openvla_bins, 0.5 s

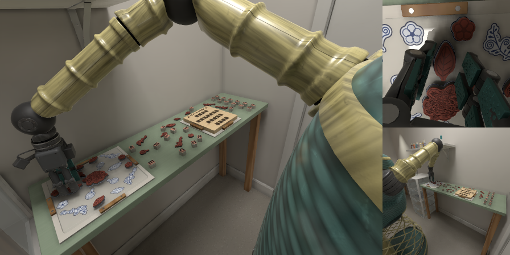R -391 178 564, 4 87 49, -43 -42 80, 38. Base. Camera 453, -8 -86 -51

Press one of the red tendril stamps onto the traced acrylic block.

157 91 153 129 140 134 95 128 128 128
